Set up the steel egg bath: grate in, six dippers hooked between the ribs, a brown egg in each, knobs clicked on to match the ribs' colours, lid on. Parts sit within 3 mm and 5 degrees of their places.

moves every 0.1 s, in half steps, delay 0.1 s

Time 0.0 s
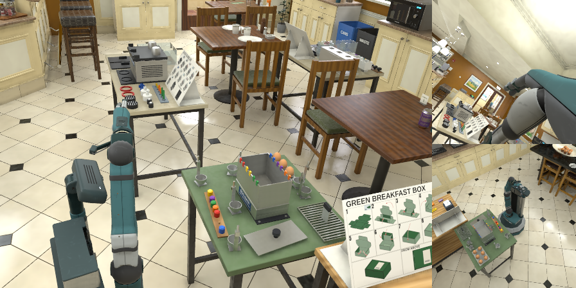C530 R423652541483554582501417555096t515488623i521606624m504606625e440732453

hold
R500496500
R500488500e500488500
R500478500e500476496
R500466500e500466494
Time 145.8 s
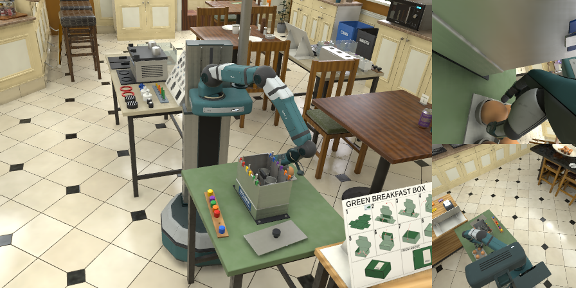C530 R582748614514589543405500530027t515518625i515576625m506544574e558642637

Rt500506500i500495500
Rt500505500i500495500
Rt500501500i500499500
Rt500504499i500495499
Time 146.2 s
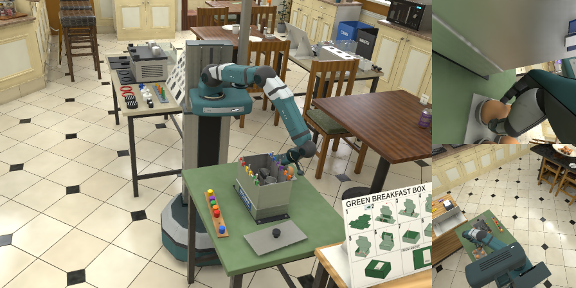C530 R582748614514589543405500530019t515523625i515572626m506544574e558642637

Rt501508498i501492498m500500497
Rt501511497i501489497
Ri501490498m500500497
Rt500511498i501490498m500500497
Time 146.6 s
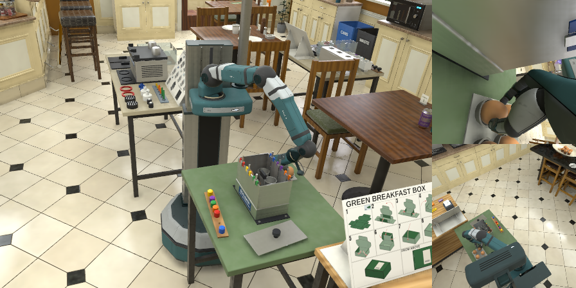C530 R582748614514589543405500530018t515524625i515570625m507544572e558642637

Rm500500497
Rm500500497
hold
R500498500m500500497
R498488500
R498474500
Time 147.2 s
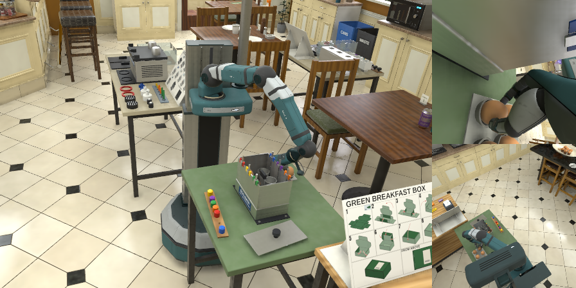C530 R582748614514589543405500530017t515524624i515570625m507544567e558642637

R500450500m500501498
R500426500
R500406500
R496396496500502500500
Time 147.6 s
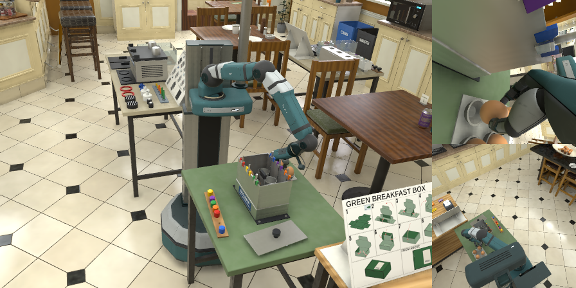C530 R582738614514589543405500530018t515525624i515570625m507545564e556635639

R490392490
R484394484502506500500
R475398475502508502500
R467404465502512502500
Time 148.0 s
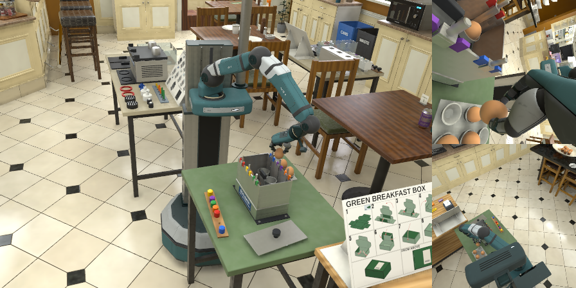C530 R580716612515589542405501532018t515525624i515570625m507545564e551622643

R457410457502514500500
R451418449500516500500
R443432441500520500500
R441454439502520500500
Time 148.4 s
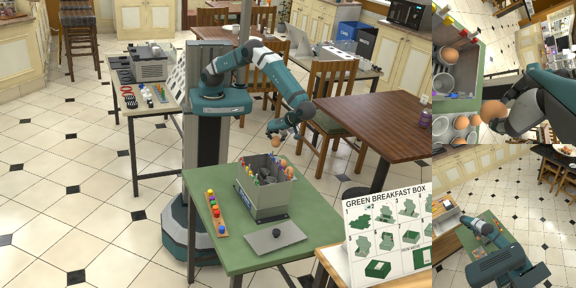C530 R572697603519589541409501541018t515525624i515570625m507545564e542615641

R451506449502516500500
R469554467500510502500
R486568484500506502500
R496554496
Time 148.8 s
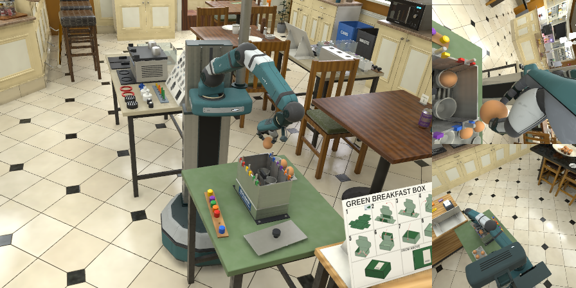C530 R561697592524589539414500552018t515525624i515570625m507545564e536619635

R500530500
hold
hold
hold
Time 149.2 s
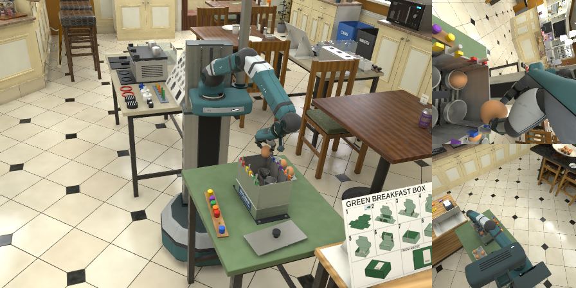C530 R561704592524589539415500553018t515525624i515570625m507545564e537623633

R502514500502502504500
R504534498504504508500
R504556496502504508500
R502568498
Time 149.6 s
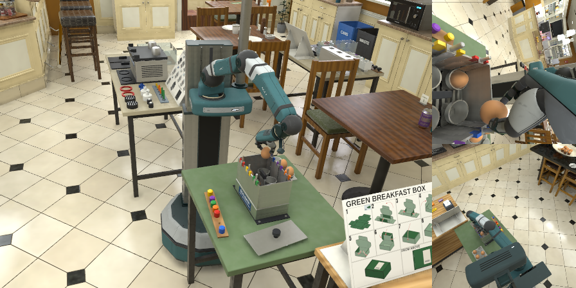C530 R561707592522589540416497554018t515525624i515570625m507545564e538626631

R500574500
R500570500
R500558500
R498542500
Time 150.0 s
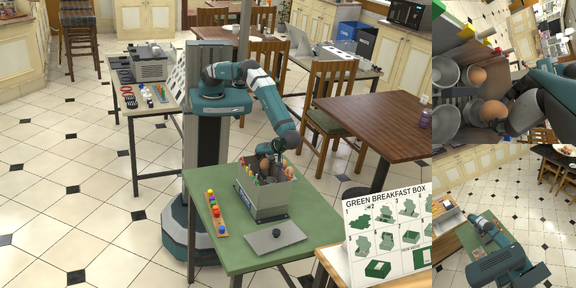C530 R562720591521589540416495555018t515525624i515570625m507545564e540634628

R498530500
R500526500
hold
R500504500
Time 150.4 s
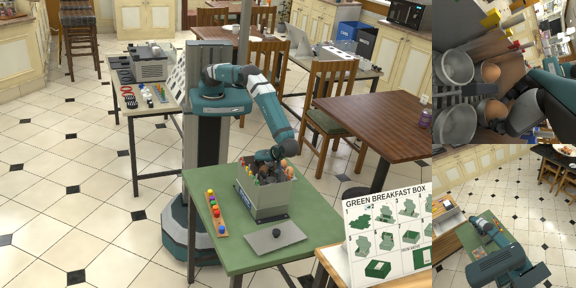C530 R562730591521589540416495555018t515525624i515570625m507545564e541639627

hold
hold
Rt501508498i501492498m500500499
Rt500503500i500497500m500500499
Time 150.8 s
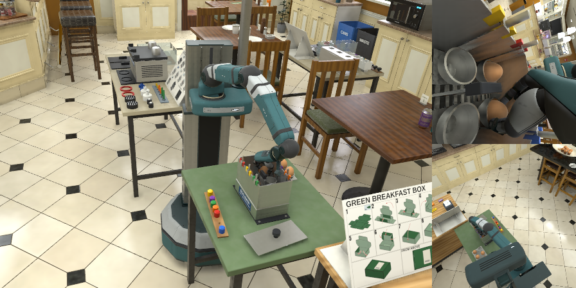C530 R562730591521589540416495555018t515525624i515570625m507545564e541639627

Rt500499500i500501500m500500501
Rt500497500i500503500m500500501
Rt500495500i500505500
Rt500493500i500506500m500499504
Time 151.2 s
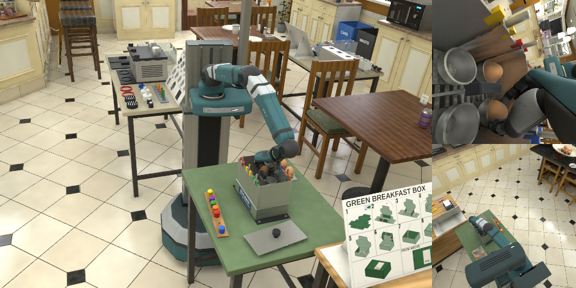C530 R562730591521589540416495555022t515522625i515573625m507545564e541639627

Rt500496500i500503500m500500506
Rm500500506
Rm500500506
hold
